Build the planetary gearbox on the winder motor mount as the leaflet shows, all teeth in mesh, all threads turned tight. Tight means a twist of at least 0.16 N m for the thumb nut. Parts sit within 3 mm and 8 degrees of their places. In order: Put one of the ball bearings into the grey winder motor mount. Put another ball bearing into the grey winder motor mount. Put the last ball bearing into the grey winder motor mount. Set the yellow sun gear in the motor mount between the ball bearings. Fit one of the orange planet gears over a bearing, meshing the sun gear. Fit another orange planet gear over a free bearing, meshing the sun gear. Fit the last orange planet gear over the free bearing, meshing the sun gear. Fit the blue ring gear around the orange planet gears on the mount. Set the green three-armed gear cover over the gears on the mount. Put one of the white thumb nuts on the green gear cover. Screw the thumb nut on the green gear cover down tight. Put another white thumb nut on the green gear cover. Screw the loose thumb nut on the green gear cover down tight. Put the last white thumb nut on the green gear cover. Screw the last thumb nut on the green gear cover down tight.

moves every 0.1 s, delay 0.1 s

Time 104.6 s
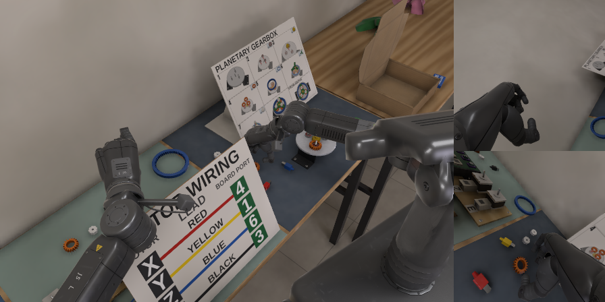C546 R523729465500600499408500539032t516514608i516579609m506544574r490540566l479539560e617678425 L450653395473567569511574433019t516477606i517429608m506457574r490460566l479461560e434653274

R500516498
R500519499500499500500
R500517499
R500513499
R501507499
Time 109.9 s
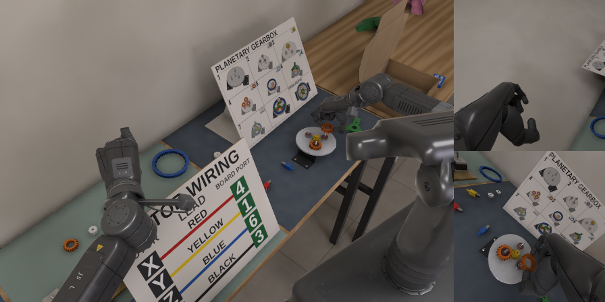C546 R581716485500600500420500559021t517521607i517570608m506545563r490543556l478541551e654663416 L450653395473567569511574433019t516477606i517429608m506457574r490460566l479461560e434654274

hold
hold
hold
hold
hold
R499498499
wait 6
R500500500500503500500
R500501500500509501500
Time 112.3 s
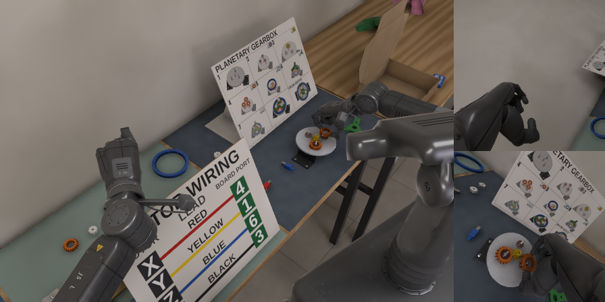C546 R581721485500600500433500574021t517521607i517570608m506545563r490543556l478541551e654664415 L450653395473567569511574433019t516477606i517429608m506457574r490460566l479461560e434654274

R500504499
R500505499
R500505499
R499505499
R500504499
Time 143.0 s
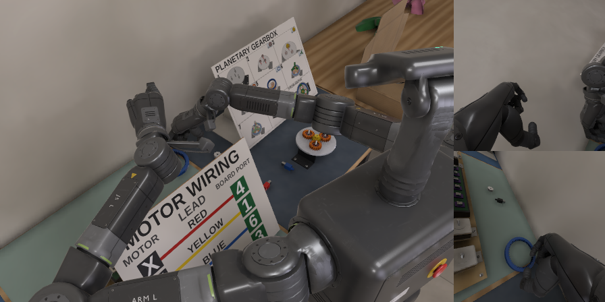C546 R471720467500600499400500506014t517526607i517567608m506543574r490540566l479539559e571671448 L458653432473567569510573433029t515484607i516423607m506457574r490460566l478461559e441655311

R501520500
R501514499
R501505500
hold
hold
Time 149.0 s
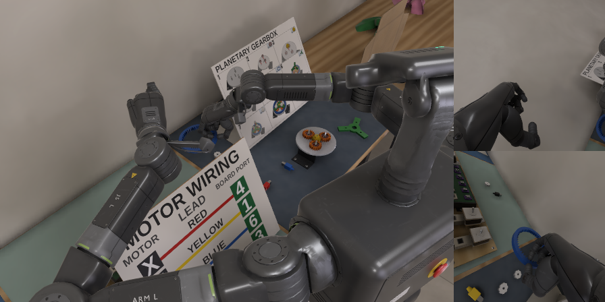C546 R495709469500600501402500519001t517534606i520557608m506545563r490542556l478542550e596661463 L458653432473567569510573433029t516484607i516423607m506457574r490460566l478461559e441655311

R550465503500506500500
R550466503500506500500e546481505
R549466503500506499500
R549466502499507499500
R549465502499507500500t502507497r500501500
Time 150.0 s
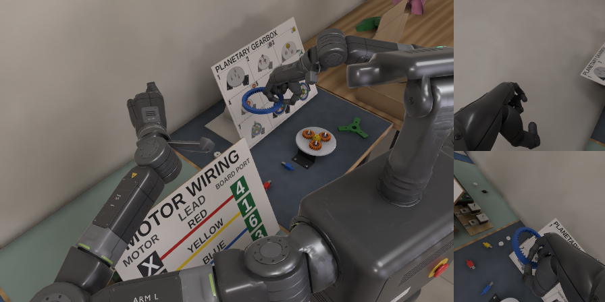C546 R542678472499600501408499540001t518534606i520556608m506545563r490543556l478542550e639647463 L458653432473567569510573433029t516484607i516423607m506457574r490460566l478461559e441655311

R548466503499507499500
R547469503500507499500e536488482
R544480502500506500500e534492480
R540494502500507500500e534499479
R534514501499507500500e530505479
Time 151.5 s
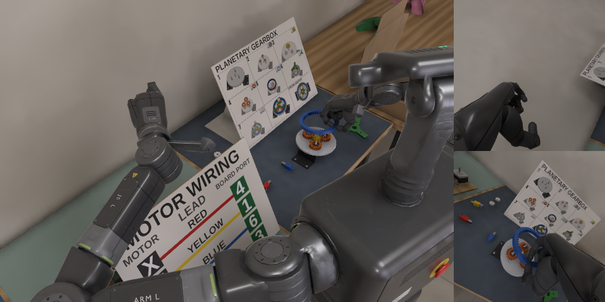C546 R583707474500600500426500567001t518534606i520556608m506545563r490543556l478542550e677648439 L459653432473567569510573433029t515484607i516423607m506457574r490460566l478461559e441655311

R500517500
R500511500
R499507500
R499504500
R499502500
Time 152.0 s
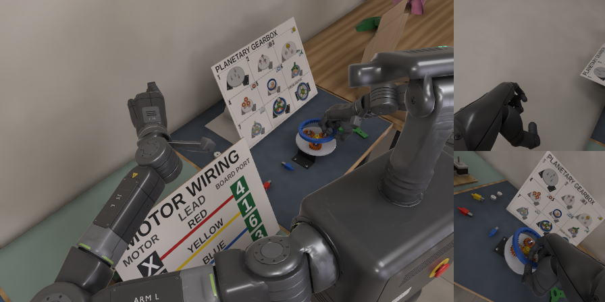C546 R583714474500600500426500567001t518534606i520556608m506545563r490543556l478542550e676650440 L459653432473567569510573433029t515484607i516423607m506457574r490460566l478461559e441655311

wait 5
R499499500
hold
R499500500
hold
hold
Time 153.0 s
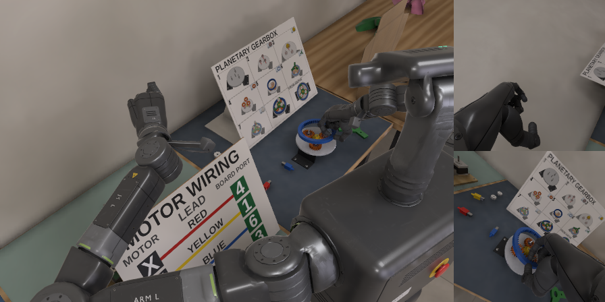C546 R582715474500600500426500567001t518534606i520556608m506545563r490543556l478542550e676650440 L459653432473567569510573433029t516484607i516423607m506457574r490460566l478461559e441655311

Rt503507497
hold
hold
hold
hold
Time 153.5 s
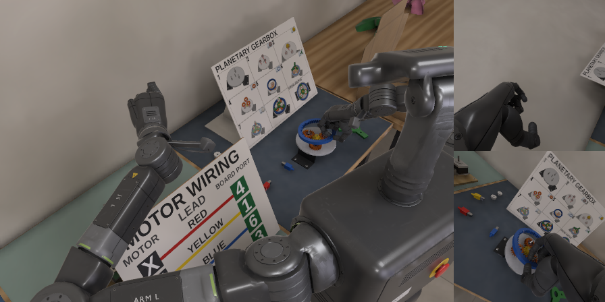C546 R582715474500600500426500567002t519534606i520556608m506545563r490543556l478542550e676650440 L459653432473567569510573433029t515484607i516423607m506457574r490460566l478461559e441655311

R500500500502501501500
R501501500505501503500
R503502500506501504500
R503503500507501505500
R503504500506501504500
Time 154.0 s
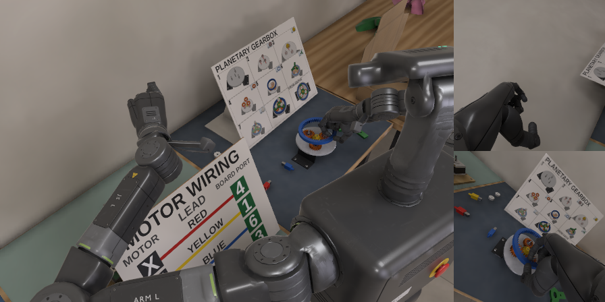C546 R583716475496600506427493568002t520534607i520556608m506545563r490543556l478542550e677650439 L459653432473567569510573433029t516484607i516423607m506457574r490460566l478461559e441655311

R501505499
R500505500
R499505500
R499506500
R499506500
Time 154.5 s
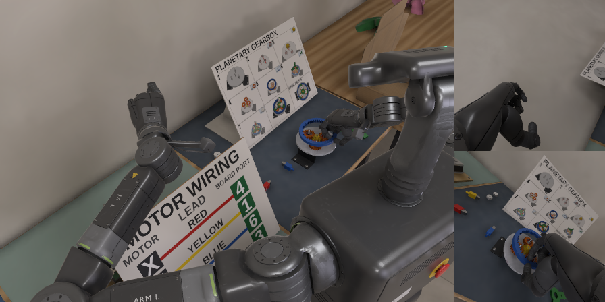C546 R583718475493599510427488568002t520534607i520556608m506545563r490543556l478542550e678650438 L459653432473567569510573433029t516484607i516423607m506457574r490460566l478461559e441655311

R500505500
R500505500
R500505500
R500506500
R500506500
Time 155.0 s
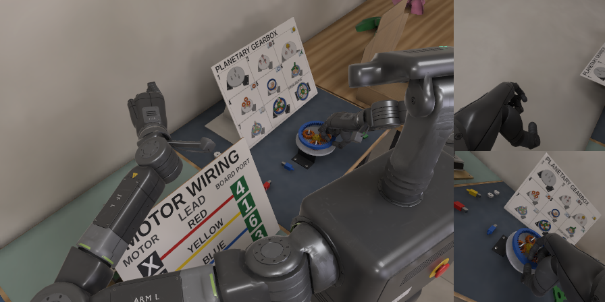C546 R583721475493599510427488568002t520534607i520556608m506545563r490543556l478542550e677651438 L459653432473567569510573433029t516484607i516423607m506457574r490460566l478461559e441655311

R500506500
R500505499
R500505500
R500505500
R500504500
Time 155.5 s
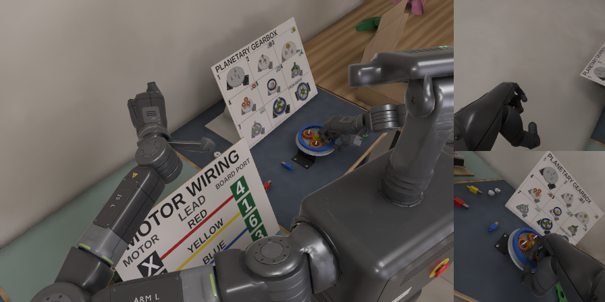C546 R583724475493599510427488568002t520534607i520556608m506545563r490543556l478542550e677652439 L459653432473567569510573433029t515484607i516423607m506457574r490460566l478461559e441655311

R500503500t500505498i500494497
Rt499503499i499496498l500500501
R499501500m500500501r500500501
Rl501499502
R500500500t501503498m500500502
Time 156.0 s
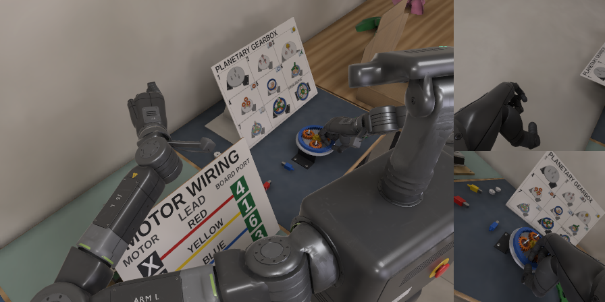C546 R583726475493599510427488568002t518533607i518556608m506545563r490543557l478542551e677653439 L459653432473567569510573433029t515484607i516423607m506457574r490460566l478461559e441655311

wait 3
Rt501502499i501497498r500499500
Rt500501500i500499500r500499500
Rt500499500i500501500r500501500
Rr500501500
Rt500498500i500502500
Rt500497501i500502500
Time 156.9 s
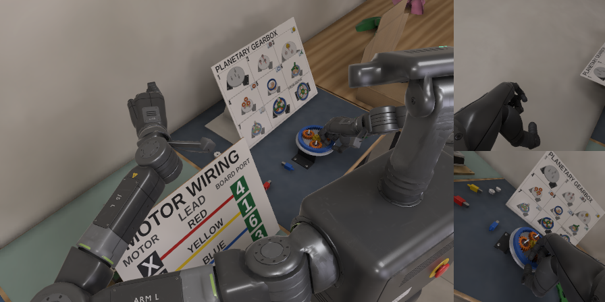C546 R583726475493599510427488568004t518533607i518558608m506545565r490543558l479541552e677653439 L459653432473567569510573433029t516484607i516423607m506457574r490460566l478461559e441655311

Rt500495501i499504500
Rt500497500i499505500m500499502r500499501l500499501
Rt500500499m500499505r500500503
Rm500500506r500498505l501498503
Ri500500499m500500506r500499504l500499505
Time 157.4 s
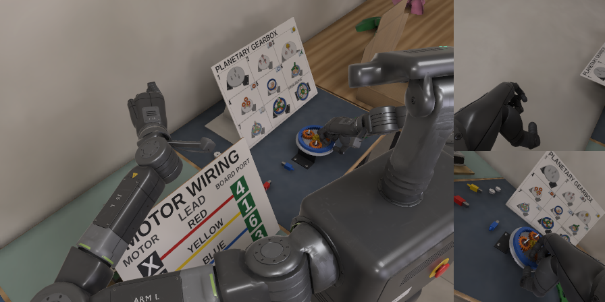C546 R583726475493599510427488568010t518529607i518564608m506544568r490542560l478540553e677653439 L459653432473567569510573433029t515484607i516423607m506457574r490460566l478461559e441655311

R500497500m500500504
R500494500m500500502r500500502
R500486500m500500502r500500502l501500502
R500479500t499498500i499503500l501500502
R503471504500499500500t499494500i499507500r500500502
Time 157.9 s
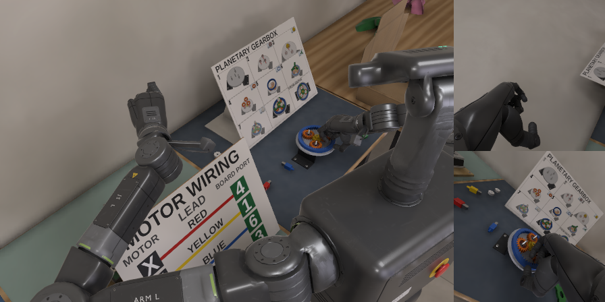C546 R583723475493599510427488568009t518530606i518564608m506543574r490541564l479539559e677652439 L459653432473567569510573433029t516484607i516423607m506457574r490460566l478461559e441655311

R508468510499498499500i499506500r500499501
R515471520498495498500
R522477529497492498500r500499501
R527485537497490498500
R530492542497489498500
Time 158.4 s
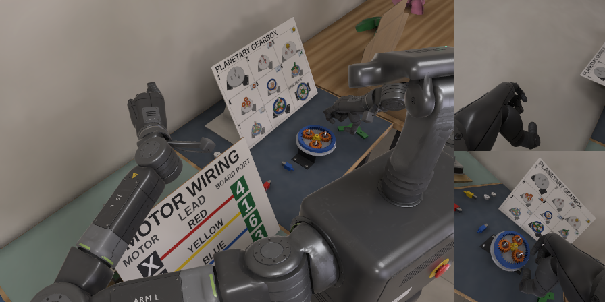C546 R590710483495600507422491562018t517524606i517570608m506543574r490540566l479539560e681647434 L459653432473567569510573433029t516484607i516423607m506457574r490460566l478461559e441655311

R532502542497490497500
R531509541497490498500
R529519538498491498500
R527525537498492498500
R525529533499494498500
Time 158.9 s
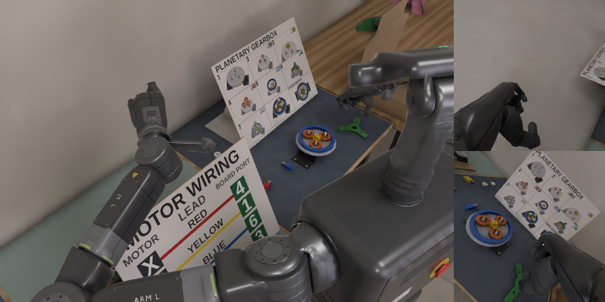C546 R605714503498600502413497550018t517524606i517570608m506544574r490540566l479539560e679648436 L459653432473567569510573433029t515484607i516423607m506457574r490460566l478461559e441655311

R523529530499494498500e484509517
R518527523
R513523517500497499500
R507518508
R503511503
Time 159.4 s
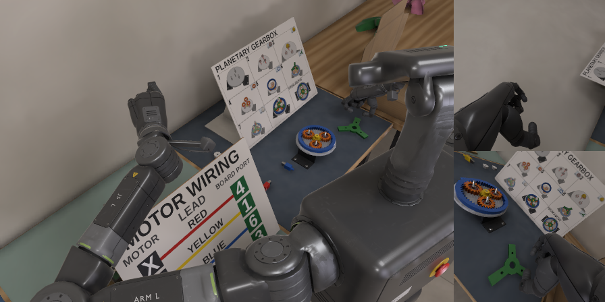C546 R614727515500600500410500543018t517524606i517570608m506544574r490540566l479539560e672653443 L459653432473567569510573433029t516484607i516423607m506457574r490460566l478461559e441654311

R500504500
hold
hold
hold
hold
hold
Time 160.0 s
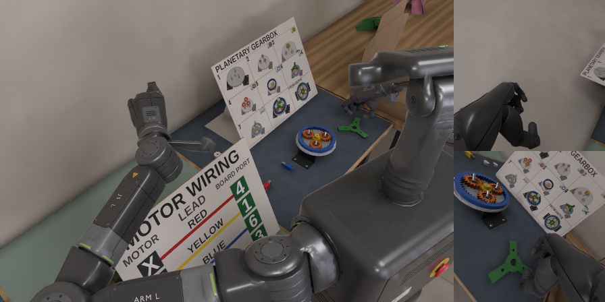C546 R614730515500600500410500543018t517524606i517570608m506544574r490540566l479539560e671654444 L459653432473567569510573433029t515484607i516423607m506457574r490460566l478461559e441655311

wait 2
R501504499
R501510499
R502517499
R502519499
R502518500
R500513500
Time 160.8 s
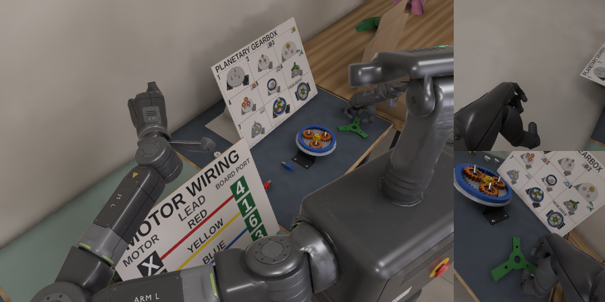C546 R615735515500600500410500543018t517524606i517570608m506544574r490540566l479539560e670656445 L459653432473567569510573433029t515484607i516423607m506457574r490460566l478461559e441655311

R499507500
hold
R500500499
hold
hold
hold
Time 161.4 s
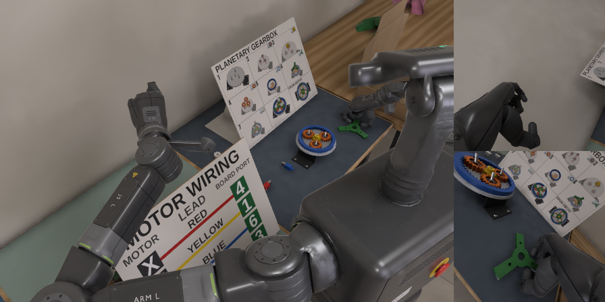C546 R615739515500600500410500543018t517524606i517570608m506544574r490540566l479539560e669658445 L459653432473567569510573433029t515484607i516423607m506457574r490460566l478461559e441655311

Rt500505500i500495500
hold
Ri500495500
Ri500495500
Rt500501500i500495500
Rt500502500i500495500
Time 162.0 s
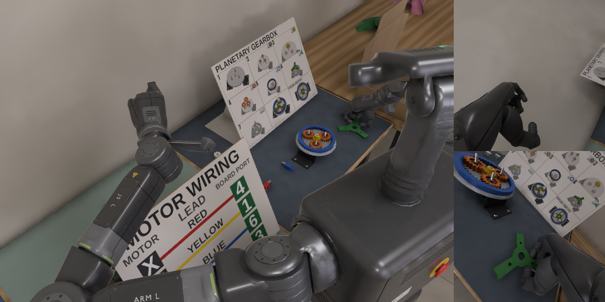C546 R615739515500600500410500543010t517529606i518564608m506543574r490540566l479539560e669658445 L459653432473567569510573433029t515484607i516423607m506457574r490460566l478461559e441655311

Rt501503500i501495500
Rt500500499i500498499
Rt500504498i501495497m500500498r500500498l500500498
Rt500508496i501493495m500500497r500500497l500500497
Rt501509496i502492495m500500497l501500497
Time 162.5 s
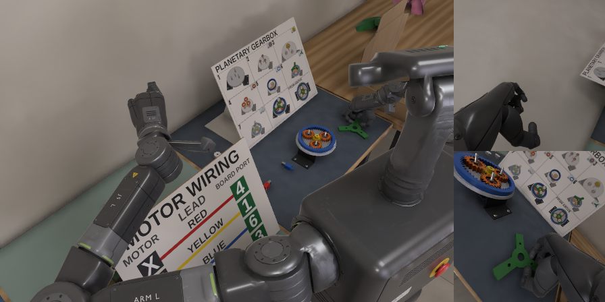C546 R615739515500600500410500543007t517530606i518561608m506544573r490540565l479539559e669658445 L459653432473567569510573433029t515484607i516423607m506457574r490460566l478461559e441655311

Rt501509496i502490495m500500497r500500497l501500497
Ri502489495m500500497r500500497
Rm500500497l500500498
Rm500500497r500500497l500500498
hold
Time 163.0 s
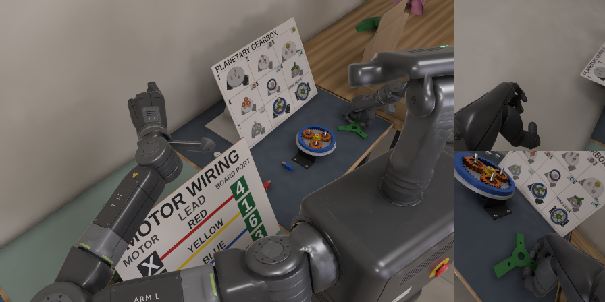C546 R615739515500600500410500543007t518531607i518561608m506544568r491540561l479539555e669658445 L459653432473567569510573433029t516484607i516423607m506457574r490460566l478461559e441655311

R500498500m500500497r500500497l500501498
R500495500
R500490500m500500497r499501498l500501498
R499483499
R499473499
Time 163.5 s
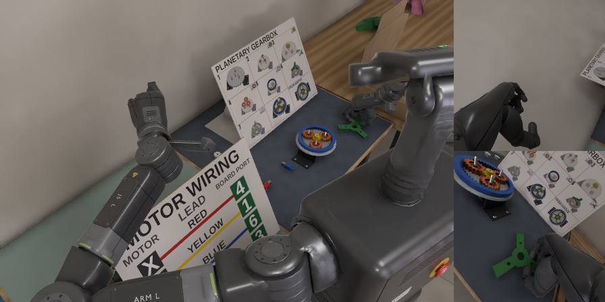C546 R615737515500600500410500543007t518531607i518561608m506544564r490540558l479540552e670657445 L459653432473567569510573433029t515484607i516423607m506457574r490460566l478461559e441655311

R499462499m500501499r500501499l500501499
R500452499
R499447498
R496449496500503500500t500509495r500502499l500501500
R492456493500506499500
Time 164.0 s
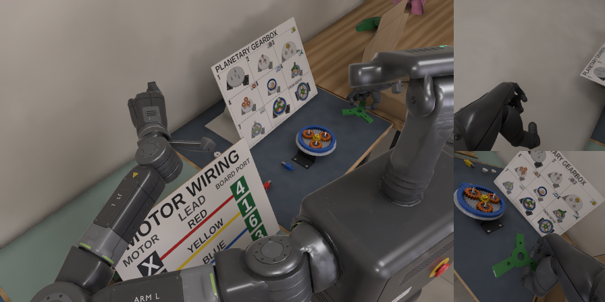C546 R615718515500600500410500543007t518531607i518561608m506545563r490541556l478541551e674652442 L459653432473567569510573433029t516484607i516423607m506457574r490460566l478461559e441655311

R485468488500511499500
R480478484500515500500
R476487479500518500500
R474492477499520500500
R472494476499521500500
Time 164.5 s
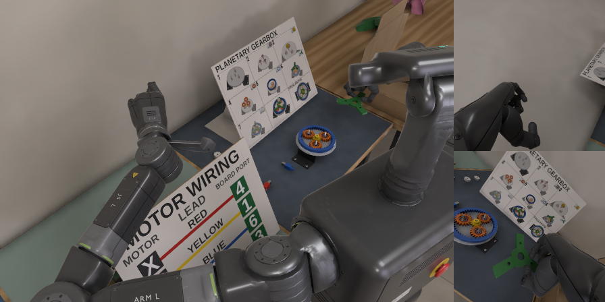C546 R607706508501600500421500562007t518531607i518561608m506545563r490543556l478542551e678648438 L459653432473567569510573433029t515484607i516423607m506457574r490460566l478461559e441655311

R471496476500521500500
R468499474500521500500
R466504471500522500500
R464508470500522500500e483504519
R463512469500521500500e475507524
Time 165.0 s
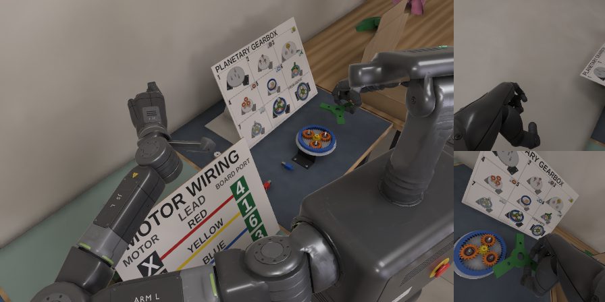C546 R592706495501600500447501585007t518531607i518561608m506545563r490543556l478542551e676648440 L459653432473567569510573433029t516484607i516423607m506457574r490460566l478461559e441655311

R467512473501518500500
R473514478500514500500
R483512486500509501500
R491511492
R497509497500502500500
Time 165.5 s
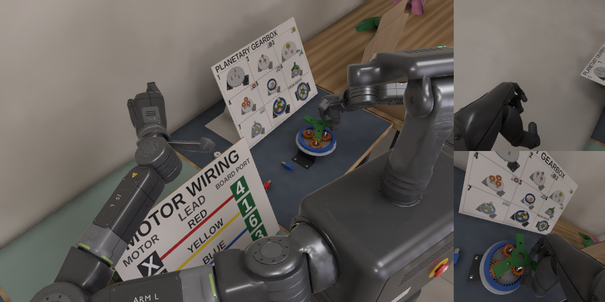C546 R579712485500600500469500595007t518531607i518561608m506545563r490543556l478542551e666653449 L459653432473567569510573433029t515484607i516423607m506457574r490460566l478461559e441655311

R500508499
R500505500
hold
R500501499
hold
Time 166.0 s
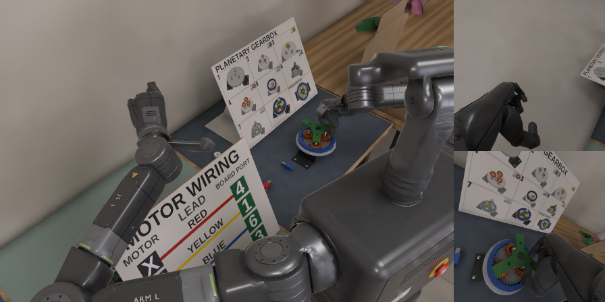C546 R579715484501600500470500595007t518531607i518561608m506545563r490543556l478542551e664654450 L459653432473567569510573433029t515484607i516423607m506457574r490460566l478461559e441655311

hold
R500499500
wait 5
R500500500500499501500
R501503500499497501500
R502505501499496502500
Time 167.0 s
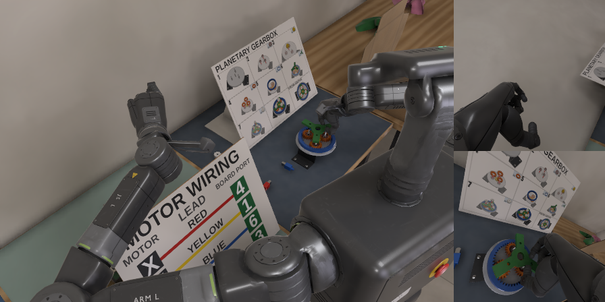C546 R579715484500600500469500595007t518531607i518561608m506545563r490543556l478542551e664654450 L459653432473567569510573433029t515484607i516423607m506457574r490460566l478461559e441655311

R501506500
R500505500
R500505500t499509495
R500505500
R500505500
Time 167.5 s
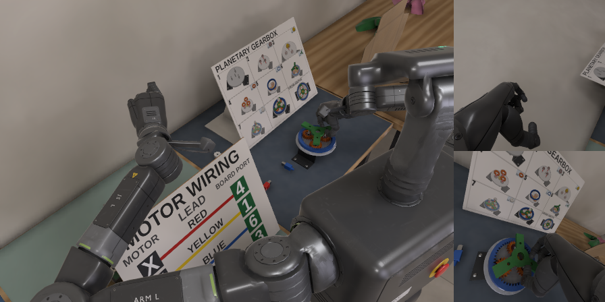C546 R579718485499600499466500594007t518531607i518561608m506545563r490543556l478542551e666655449 L459653432473567569510573433029t516484607i516423607m506457574r490460566l478461559e441655311

R500505499
R500505499
R500499500
hold
hold
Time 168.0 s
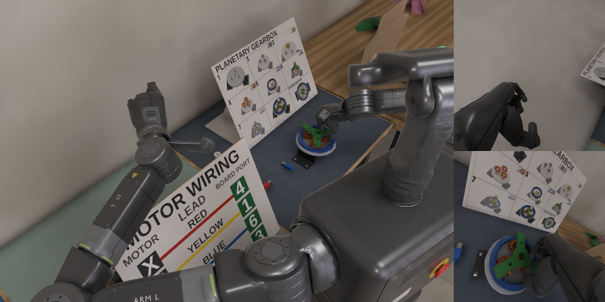C546 R579720485499600499466501594007t517531607i518561609m506545563r490543556l478542551e665655449 L459653432473567569510573433029t516484607i516423607m506457574r490460566l478461559e441655311

hold
hold
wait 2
R500498500
R500496500
R500495500
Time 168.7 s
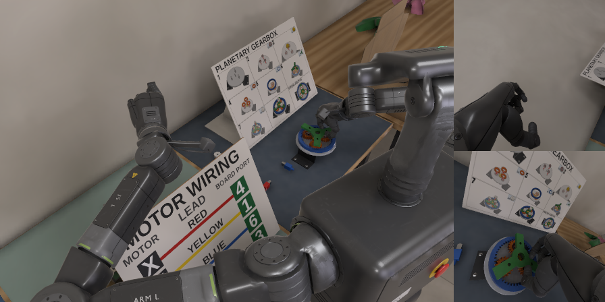C546 R579720485499600499466500594007t517531607i518561609m506545563r490543556l478542551e665655449 L459653432473567569510573433029t516484607i516423607m506457574r490460566l478461559e441655311

R500495499
hold
hold
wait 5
R500500499
hold
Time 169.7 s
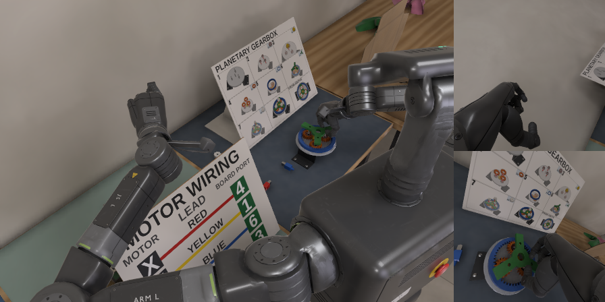C546 R579718485499600499466500594007t517531607i518561609m506545563r490543556l478542551e666655449 L459653432473567569510573433029t516484607i516423607m506457574r490460566l478461559e441655311

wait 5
R501499500500501499500
R501499501501502498500
R500500501501503498500
R500502501
R500504500
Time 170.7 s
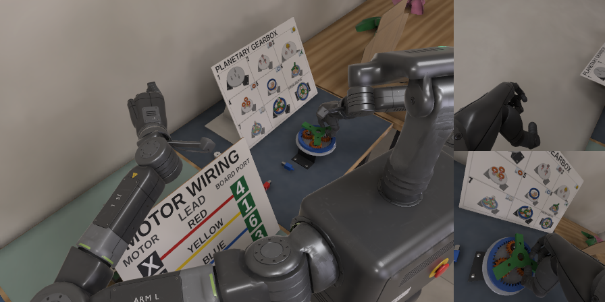C546 R579718485500600500468500595007t517531607i518561609m506545563r490543556l478542551e665655450 L459653432473567569510573433029t516484607i516423607m506457574r490460566l478461559e441655311

R500505500
R500505499
R500499500
R500499500
hold
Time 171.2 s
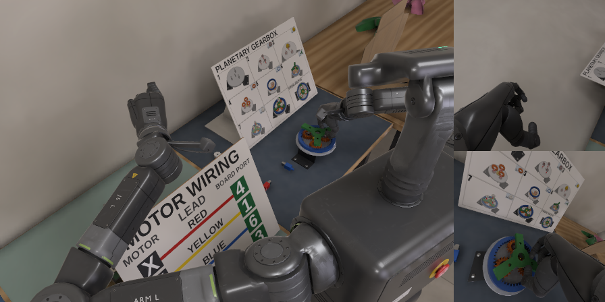C546 R579719485501600500469500595007t517531607i518561609m506545563r490543556l478542551e664656450 L459653432473567569510573433029t515484607i516423607m506457574r490460566l478461559e441655311

hold
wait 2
R500498499
R500497499
R500495500
R500496500
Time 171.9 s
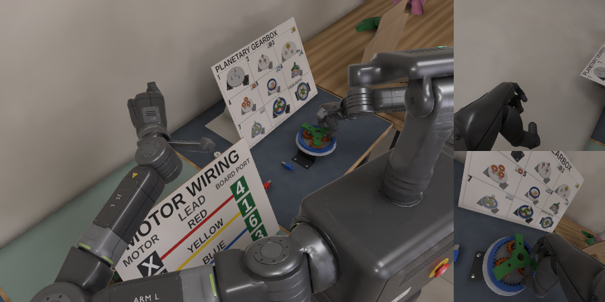C546 R579719485501600500469500595007t517531607i518561609m506545563r490543556l478542551e664656450 L459653432473567569510573433029t516484607i516423607m506457574r490460566l478461559e441655311

R500497500
hold
hold
hold
R500499499
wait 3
R500499499500501501500
R499499497500502502500
R498500497
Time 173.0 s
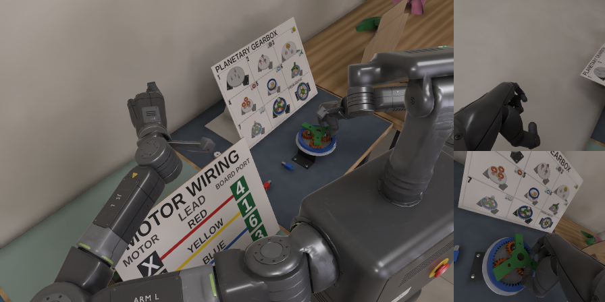C546 R579718485500600500469500595007t517531607i518561609m506545563r490543556l478542551e665655450 L459653432473567569510573433029t516484607i516423607m506457574r490460566l478461559e441655311

R499502498
R500504499
R500505500
R500505500
R500506500
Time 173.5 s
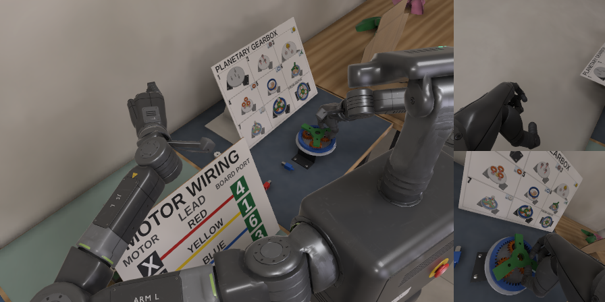C546 R579719484499600500470500595007t517531607i518561609m506545563r490543556l478542551e664656450 L459653432473567569510573433029t516484607i516423607m506457574r490460566l478461559e441655311

R500506499
R500505499
R500504499
R500503499
R500502499
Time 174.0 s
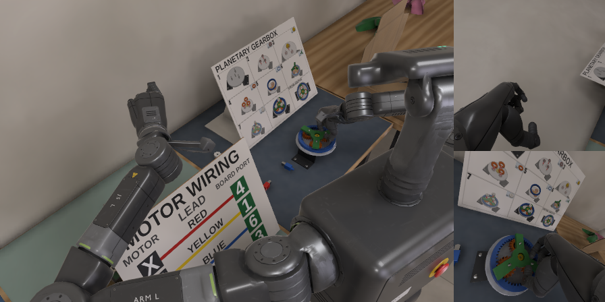C546 R579722484499600500470500596007t517531607i518562609m506545563r490543556l478542551e664657450 L459653432473567569510573433029t515484607i516423607m506457574r490460566l478461559e441655311

R500502499
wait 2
Rt501506497i502491495
Rt500502499i500497498
Rt500499500i500501500
Rt500498500
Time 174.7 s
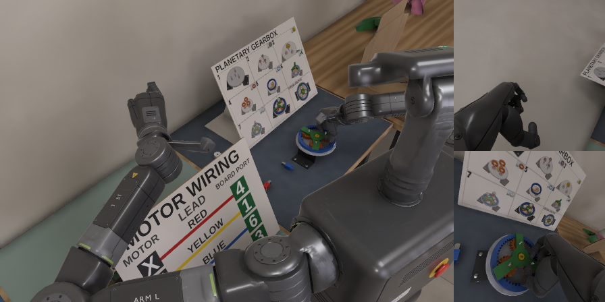C546 R579723484499600500470500596007t517531606i518562609m506545563r490543556l478542551e664657450 L459653432473567569510573433029t516484607i516423607m506457574r490460566l478461559e441655311

Rt500497500i500502500
R500500500t500497501i500502500
Rt499494501i499507500m500500502r500499501l500499501
Rt500497500i499506499m500499506r500499502l500500503
Ri499503499m500498507r500498506l500499504
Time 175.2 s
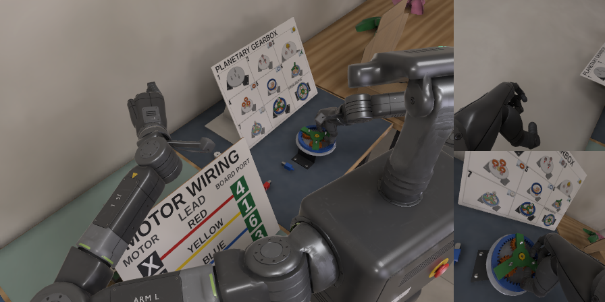C546 R579724484499600500470500595015t516526607i517567609m506544564r490542556l478542552e664657450 L459653432473567569510573433029t515484607i516423607m506457574r490460566l478461559e441655311

Ri500500499m500499507r500499504l501498506
Rm500500505r500497504
R500497500m500501504r500498503l500500502
R500493500t500497500i500503500r500499503l500500502
R499484499t500496500
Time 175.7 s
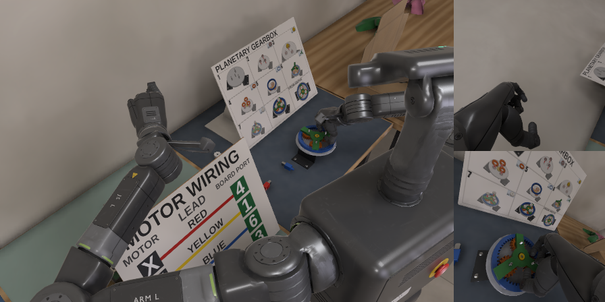C546 R579723484499600500470500595016t517525607i517569608m506543574r490539563l478540558e664657450 L459653432473567569510573433029t515484607i516423607m506457574r490460566l478461559e441655311

R498477499500499500500
R492473499501496499500r500501501
R485474498502492499500r500501501l501499501
R475480497503487498500r500501501
R469486497503484497500r500500501
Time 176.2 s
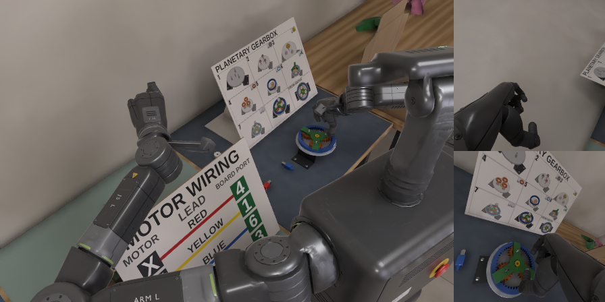C546 R575713484500600502464498593021t517522607i517572608m506544574r490540565l479539560e663655451 L459653432473567569510573433029t516484607i516423607m506457574r490460566l478461559e441655311

R464492496504481497500e476500515
R462495496504480497500
R462496496505480497500
R462496496505480497500
R462496495505480497500
